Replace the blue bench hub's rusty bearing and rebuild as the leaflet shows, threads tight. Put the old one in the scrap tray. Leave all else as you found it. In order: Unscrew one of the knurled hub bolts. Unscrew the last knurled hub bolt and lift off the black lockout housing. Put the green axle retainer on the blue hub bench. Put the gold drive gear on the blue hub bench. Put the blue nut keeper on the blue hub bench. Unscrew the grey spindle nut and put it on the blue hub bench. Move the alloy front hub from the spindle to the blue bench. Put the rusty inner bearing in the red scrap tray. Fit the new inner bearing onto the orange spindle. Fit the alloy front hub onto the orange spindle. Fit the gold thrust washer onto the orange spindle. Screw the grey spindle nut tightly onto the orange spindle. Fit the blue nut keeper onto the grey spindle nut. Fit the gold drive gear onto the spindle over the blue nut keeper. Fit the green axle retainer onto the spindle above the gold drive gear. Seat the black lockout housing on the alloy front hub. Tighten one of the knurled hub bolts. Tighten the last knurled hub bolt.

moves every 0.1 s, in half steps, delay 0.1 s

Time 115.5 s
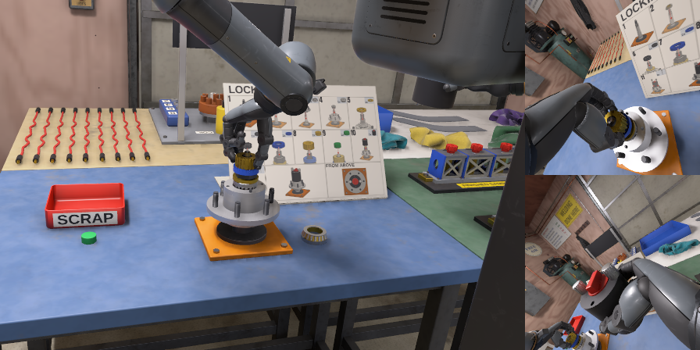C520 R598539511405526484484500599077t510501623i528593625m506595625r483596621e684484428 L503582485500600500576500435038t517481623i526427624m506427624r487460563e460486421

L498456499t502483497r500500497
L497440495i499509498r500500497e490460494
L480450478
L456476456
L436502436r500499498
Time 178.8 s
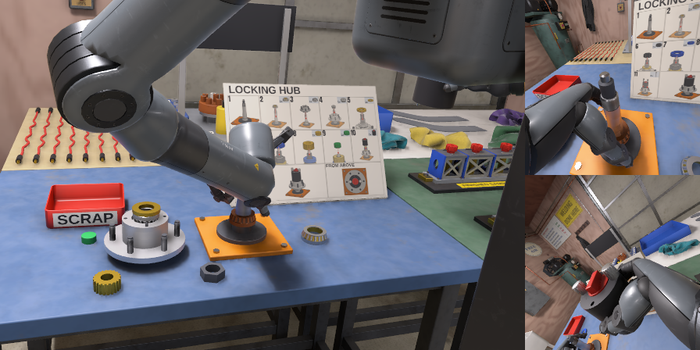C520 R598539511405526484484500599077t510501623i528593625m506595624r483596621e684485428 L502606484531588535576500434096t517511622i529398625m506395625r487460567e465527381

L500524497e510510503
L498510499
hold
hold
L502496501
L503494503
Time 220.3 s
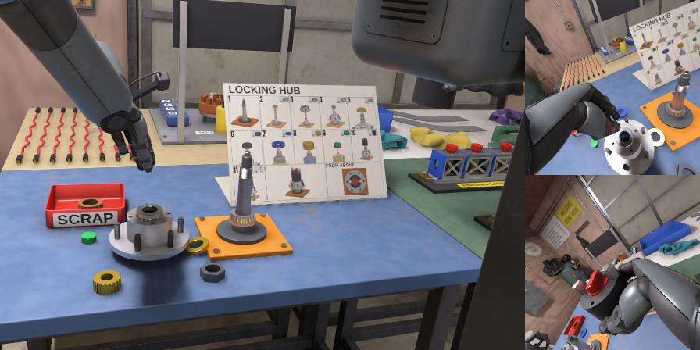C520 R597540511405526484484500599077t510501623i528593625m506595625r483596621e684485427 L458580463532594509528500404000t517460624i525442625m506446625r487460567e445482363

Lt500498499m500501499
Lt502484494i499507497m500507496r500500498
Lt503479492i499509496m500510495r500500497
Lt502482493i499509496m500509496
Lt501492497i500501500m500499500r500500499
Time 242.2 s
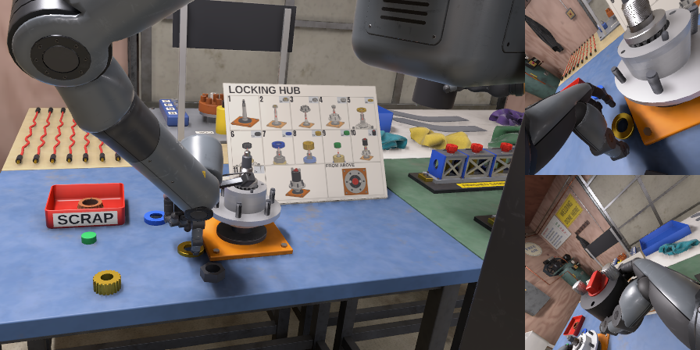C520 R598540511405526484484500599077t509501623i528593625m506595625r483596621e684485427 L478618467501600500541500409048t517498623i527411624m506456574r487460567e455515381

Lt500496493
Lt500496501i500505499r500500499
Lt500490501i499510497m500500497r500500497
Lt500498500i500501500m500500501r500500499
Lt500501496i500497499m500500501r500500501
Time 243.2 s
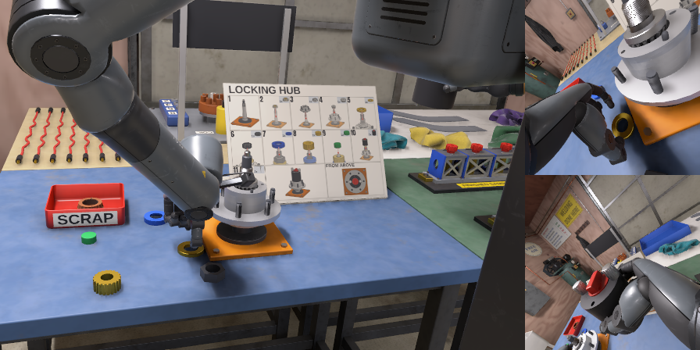C520 R598540511405526484484500599077t509501623i528593625m506595625r483596621e684485427 L478618467501600500542500409037t517490615i527417616m506456575r487460567e455515381

Rt510542496i499476500m499486500r501493501 L500520497
L500518497
L500510497
hold
hold
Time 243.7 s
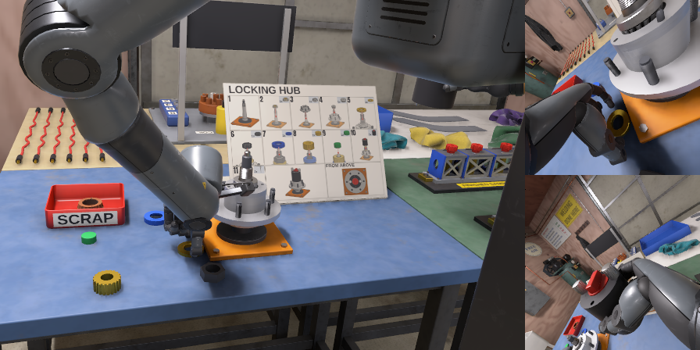C520 R598540511405526484484500599077t511501623i528593625m506595625r483595621e684485427 L478622467500600500542500409037t517491615i527417616m506456575r487460567e457518381

L500500500
L500502500
Rt507543495i499476499m499487499r501494500 L498504499
L500506497
L500508497
L500508497
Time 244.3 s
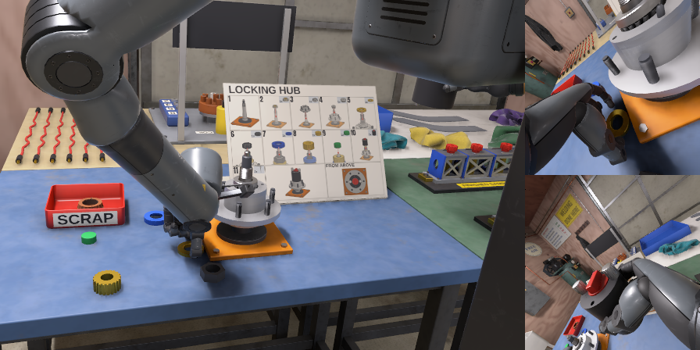C520 R598540511405526484484500599077t510501623i528593625m506595625r483595621e684485427 L478623467501600500541500409037t517491615i527417616m506456575r487460567e458518381

L500508497
L500500497
hold
hold
hold
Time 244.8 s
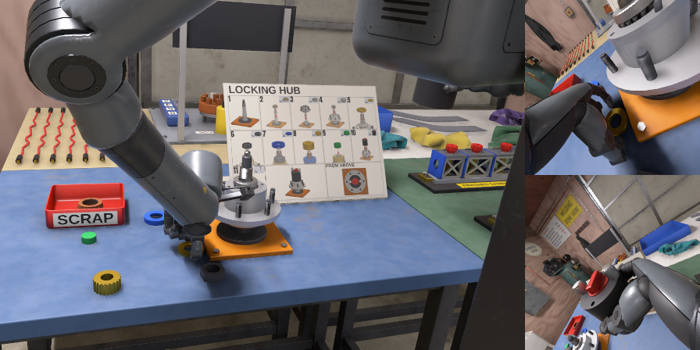C520 R598540511405526484484500599077t509501623i528593625m506595625r483596621e684485427 L478624467501600500541500409038t517491615i527417616m506456575r487460567e458519381

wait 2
Lt500499498i500501498
Lt500495493i500505493
hold
L500498500500502500500t500495495i500505495
Lt500495498i500505499
Lt500495500i500505500
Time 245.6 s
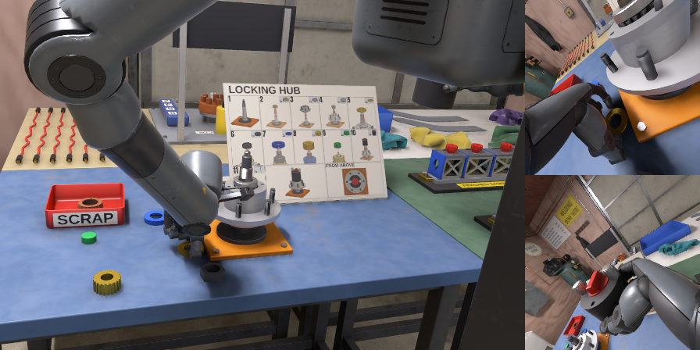C520 R598540511405526484484500599077t509501623i528593625m506595625r483596621e684485427 L478624467501600500541500409030t517486608i527422609m506456575r487460567e458519381

Lt500495500i500505500
Lt500496500i500505500
Li500505500
Lt500498500i500505500
Lt500498500i500505500
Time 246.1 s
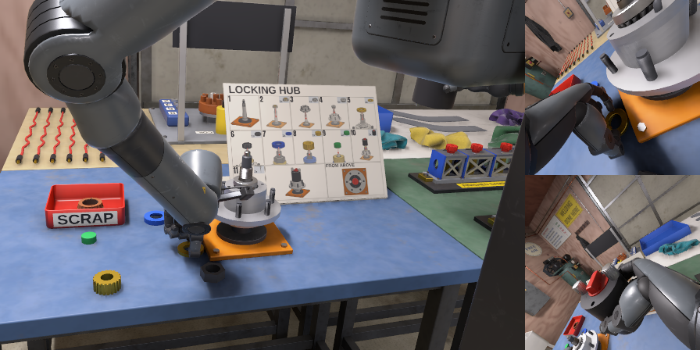C520 R598540511405526484484500599077t509501623i528593625m506595625r483596621e684485427 L478624467500600500541500409020t517479608i526430609m506456575r487460567e458519381

Lt500497500i500505500
Lt500497500i500505500
Rt510543496m499486499r501493501 Lt500496500i500505500
Lt500496500i500505500
Lt500496500i500505500
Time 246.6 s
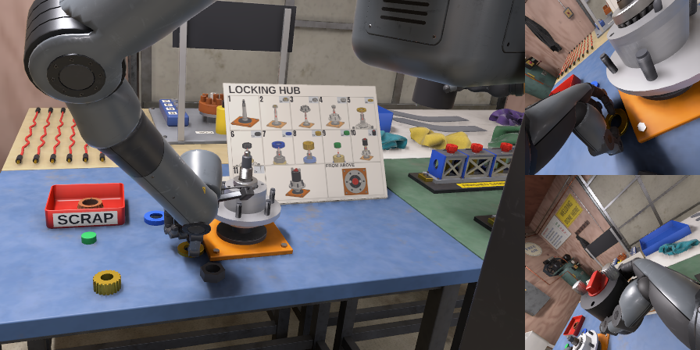C520 R598540511405526484484500599077t509501623i528593625m506595625r483596621e684485427 L478624467500600500541500409012t518475608i525437609m506456575r487460567e458519381

Lt500496500i500505500
Lt500497500i500505500
Lt500497500i500505500
Lt500497500i500505500
Lt500496500i500505500
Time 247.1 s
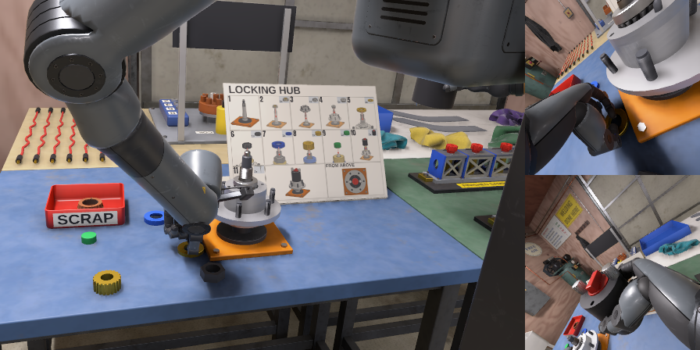C520 R598540511405526484484500599077t511501623i528593625m506595625r483595621e684485427 L478624467500600500541500409003t518470608i525445609m506456575r487460567e458519381

Lt500495500
L500500497t500495500
Rt507543495i499476499m499487499r501494500 Lt500495500
L500502497t500495500
Lt500495500
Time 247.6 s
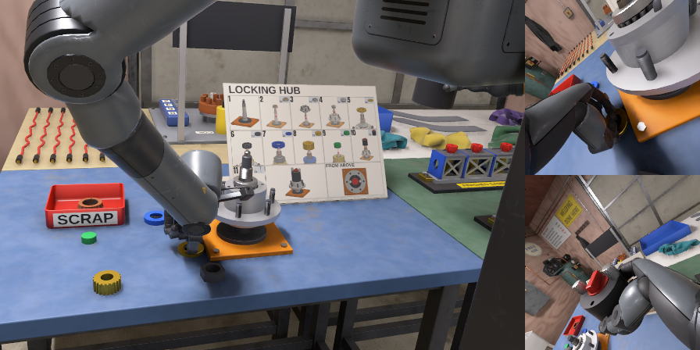C520 R598540511405526484484500599077t510501623i528593625m506595625r483595621e684485427 L478624467500600500541500409000t518464608i524449609m506456575r487460567e458519381

L498502499t500498499
L498502499t500498498i500503498m500500499r500500499
Lt500498498m500500497r500500497
L500502497
Lm500500497r500500497
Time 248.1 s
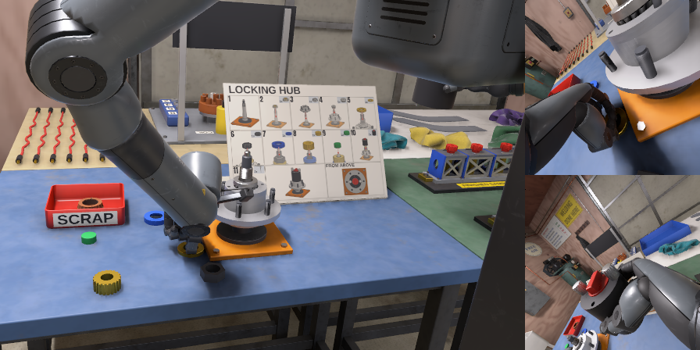C520 R598540511405526484484500599077t509501623i528592625m506595625r483596621e684485427 L478625467501600500541500409000t517461607i524450609m506456574r487460566e458519381

L498502499m500500497r500500498
Lt501496498i500504498m500500497r500500497
Lt501495498i500505497m500500497r500500497
Lm500500497
Rt510543496i499477499m499487499 Lm500500497r500500497
L501494498m500500497
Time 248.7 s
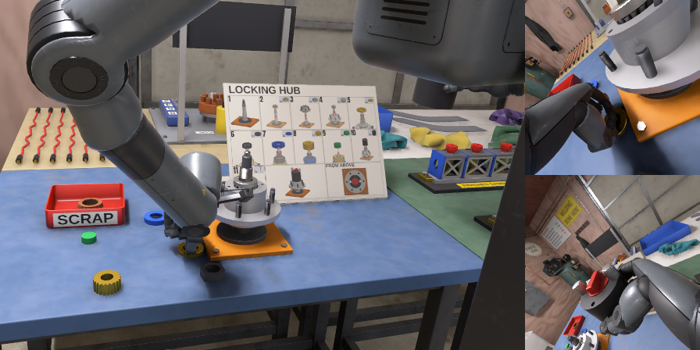C520 R598540511405526484484500599077t509501623i528592625m506595625r483596621e684485427 L478625467500600500541500409000t517460607i524451608m506456568r487460561e459520381

L501484498499498502500m500500497r500499498
L501468498r500499498
L507454498m500499498
L507456498r500499499
L504468498r500499499
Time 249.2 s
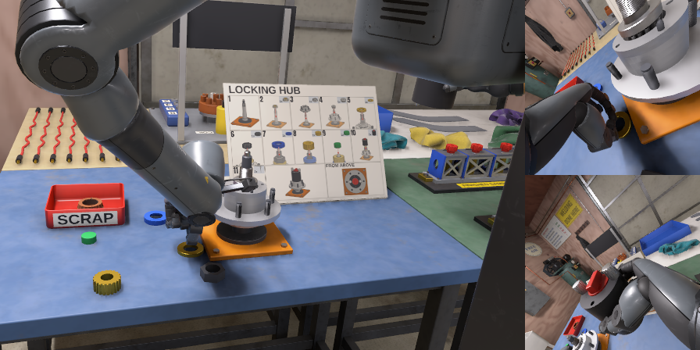C520 R598540511405526484484500599077t510501623i528593625m506595625r483595621e684485427 L479619467500600500542500409000t517460607i524451608m506456564r487459557e456516380

L504482498r500499499
hold
Lt501498499i500502499m500500499
Lt501499500m500500502r500500502
Li500501500m500501503r500501503
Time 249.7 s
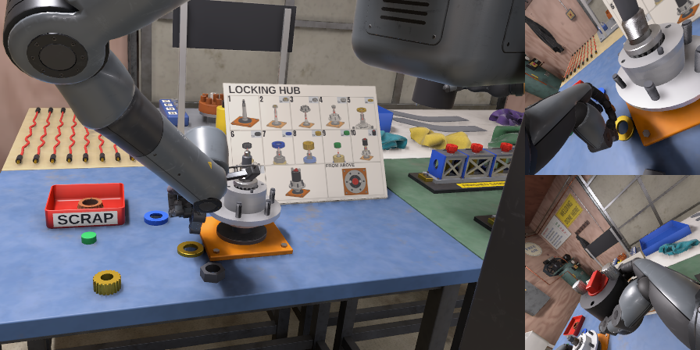C520 R598540511405526484484500599077t510501623i528593625m506595625r483595621e684485427 L479614467500600499542500409000t517460607i524450608m506455563r486458556e455514380

Lt500501501i500497503m500501504
Lt499512510i501483513m500503515r500501502
Lt496531516i503466518m500486543r500501503
Lt500544514i504453512m500454555r500501505
Rt507543495i499476499m499487499 Lt502538506i504459502m500442543r500500506
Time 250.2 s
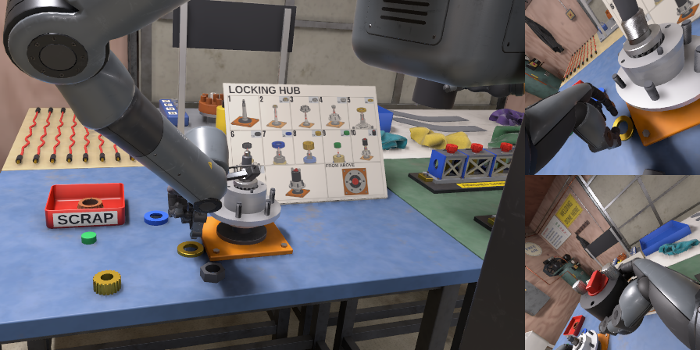C520 R598540511405526484484500599077t510501623i528593625m506595625r483595621e684485427 L479614467500600499541500409009t516472617i525434622m506458582r487459560e455514380

Lt503523499r500500505
Lt501511497m500478502
Lm500487499
hold
Lt500497501i500501500m500501500
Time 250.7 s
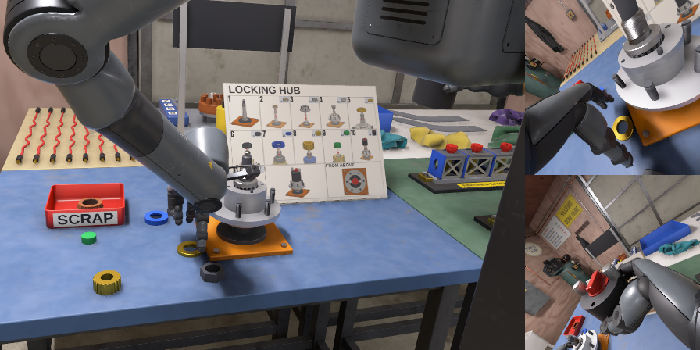C520 R598540511405526484484500599076t509501623i528592625m506595625r483596621e684485427 L479614467500600499541500409096t517511622i529396624m506399625r487459566e455514380

L498502499t500487502i499506501m500511500
Rt510542496i499477500m499486499r501493501 L498506499t500482502i499511501m500513501
L498508499i499509499m500512500
L500508497t500491500m500510500e502502504
L500508497i500505499m500505500e502502504
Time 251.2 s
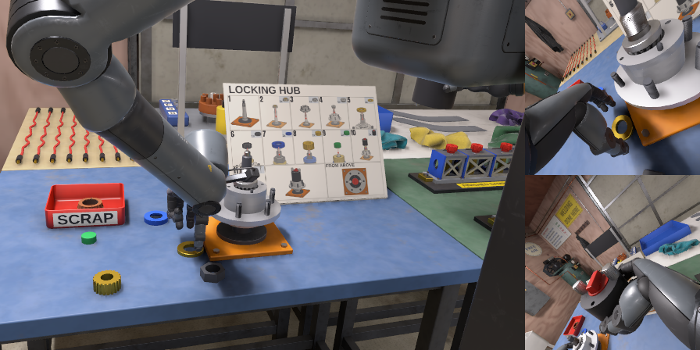C520 R598540511405526484484500599077t510501623i528593625m506595625r483595621e684485427 L479616467500600499542500409070t517495624i528409625m506409625r487459566e455515380

L498510499i500504500m500504500e503504503
L498510499t500498500i500501500m500501500e504506501
L500508497t500494500i500501500m500502500r500500499e504506501
L500508497t500499500i500502500m500501500r500501500e504506501
L498508499t500498500m500502500e503506503
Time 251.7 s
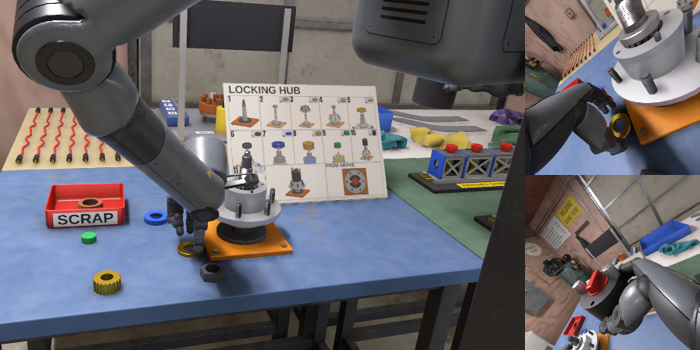C520 R598540511405526484484500599077t510501623i528593625m506595625r483595621e684485427 L479618467500600499541500409062t517491624i527412625m506414625r487459566e456516381

L500506500t500503500m500501500r500500501e502504501
Li500501500m500500499e500502500
Lm500499500
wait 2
L498502499
L498508499
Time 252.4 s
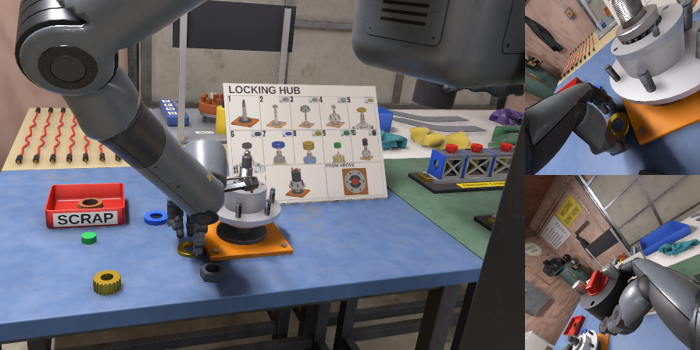C520 R598540511405526484484500599077t510501623i528593625m506595625r483595621e684485427 L479620467500600499541500409061t517492624i527414625m506414625r487460567e457517381

L498510499
L498510499
L501508498
hold
L500502497
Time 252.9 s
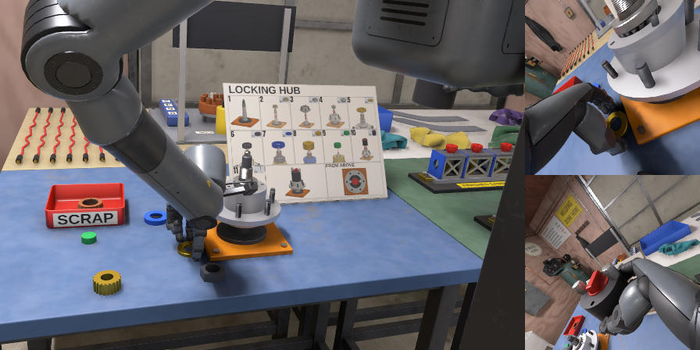C520 R598540511405526484484500599077t510501623i528593625m506595625r483595621e684485427 L479622468500600499541500409061t517492624i527414625m506414625r487460567e458519381

hold
Rt507543495i499476499m499487499
hold
Lm500501500
L500504497t500494500i499506500m500507500
Lt500489500i499511500m500512500
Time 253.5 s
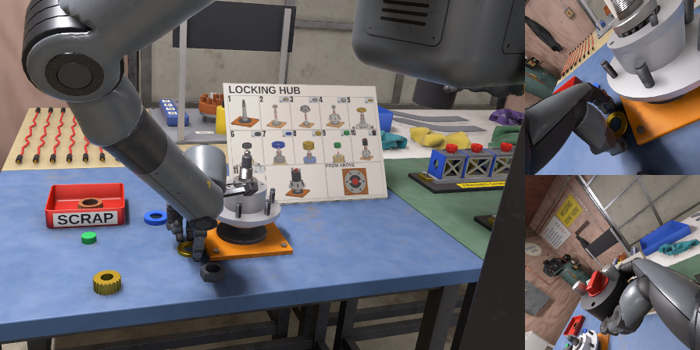C520 R598540511405526484484500599076t508501623i528592625m506595625r483596621e684485427 L479622468500600500541500409061t517492624i527414625m506414625r487460567e458519381

Li499511500
Lt500491500i500505500m500505500
Rt510542496i499477499m499486499r501494501 Lt501501500
Lt501498499i500501499m500502499r500500499
Lt501493499i500503499m500504499r500500497
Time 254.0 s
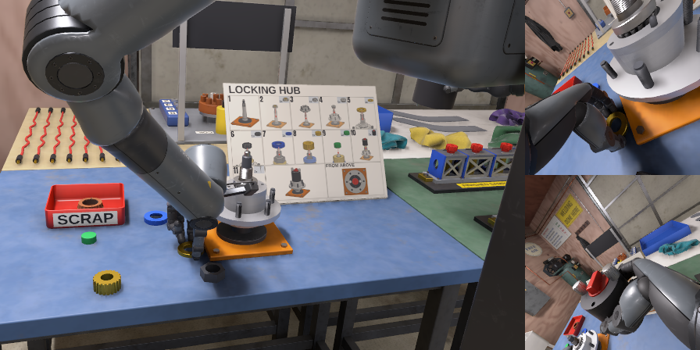C520 R598540511405526484484500599077t509501623i528593625m506595625r483596621e684485427 L479622468500600500541500409046t516486624i526423625m506424625r487460567e458519381

Lt501490499i500504500m500505499
Li500504500r500500497
L497504497502500501500t501489499i500505500m500505499r500500497
Lt500494500i500504500r500500497
Lm500504500r500500497
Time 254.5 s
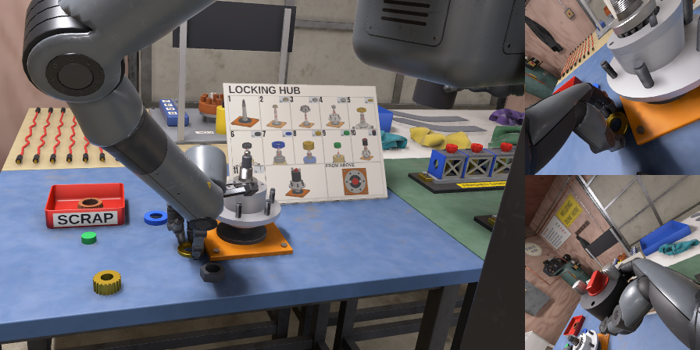C520 R598540511405526484484500599077t510501623i528593625m506595625r483596621e684485427 L479622468500600500541500409044t517485624i526425625m506425624r487459562e458519381

Lr500499498
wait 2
L498502496
hold
L498498496
L500496497
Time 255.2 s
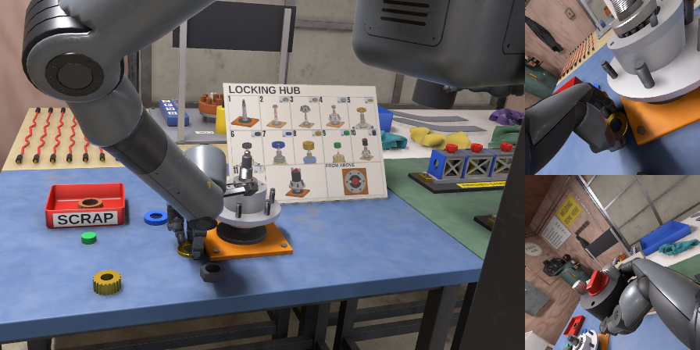C520 R598540511405526484484500599077t510501623i528593625m506595625r483596621e684485427 L479622468500600500541500409044t517486624i526425625m506426625r487459560e458519381

L500492497
L500490497t500491499i500504500m500505499
Li500504500m500505499
L500498500t500498500m500503500
Lt500502500i500497500m500496500r500501507
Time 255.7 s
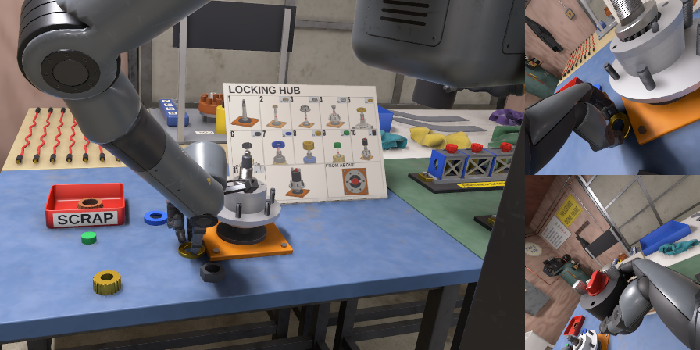C520 R598540511405526484484500599077t510501623i528593625m506595625r483596621e684485427 L479621467499600500541500409032t516479623i526429625m506430624r487459560e457518381

Lm500495500
hold
Lm500498500
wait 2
L500498497
hold
L498498499
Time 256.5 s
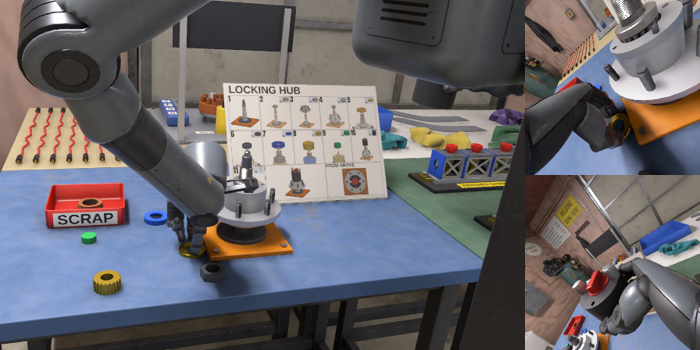C520 R598540511405526484484500599077t510501623i528593625m506595625r483596621e684485427 L479620467499600500541500409038t516480623i526426625m506426624r487460567e457518381

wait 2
L500500497t500501500i500499500m500499500
L501500496t500507500i501493500m500494500
L502500494t500510500i501491500m500491500
L504500495
L503502497
L501506496
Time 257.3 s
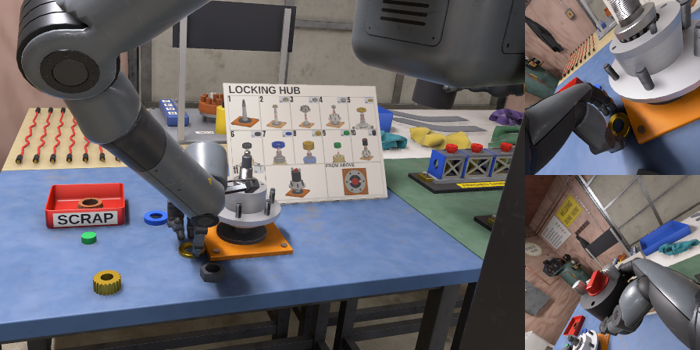C520 R598540511405526484484500599077t510501623i528593625m506595625r483596621e684485427 L479620467499600500541500409054t516488623i527418625m506418624r487460567e457518380

L500508497
L500508500
L500504500
hold
Ri499476499m499487499r501495500
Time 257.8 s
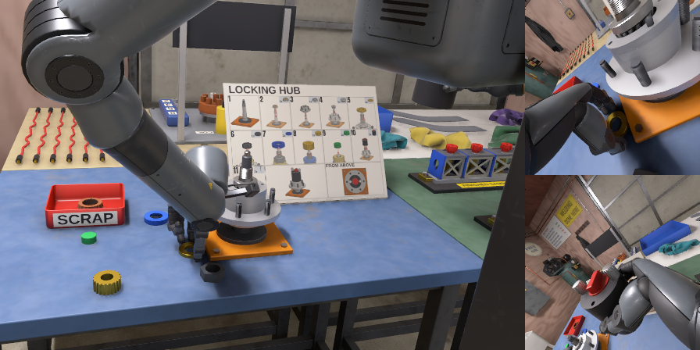C520 R598540511405526484484500599077t510501623i528593625m506595625r483596621e684485427 L480622467499600500541500409057t516490623i527417625m506417624r487460567e458519380

hold
Lt501495500i500502500m500503500
Lt501493500i500505500m500505500
hold
Li500505500m500504500
Lt500497500i500501500m500502500r500500499
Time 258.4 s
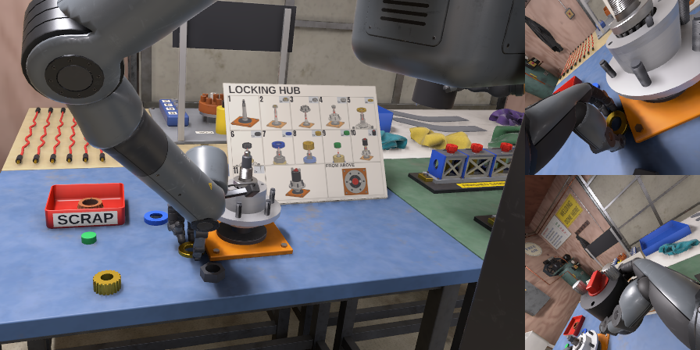C520 R598540511405526484484500599077t510501623i528593625m506595625r483596621e684485427 L480622467499600500541500409047t517485623i526421625m506421624r487460567e458519380

Lt500493499i500503499m500503499r500500497
L500500497t500489499i500504499m500504499
L498500493t500493499m500503499r500500497
L496500486m500503500r500500497
L492500478t501495500r500500497
L490500468r500500497
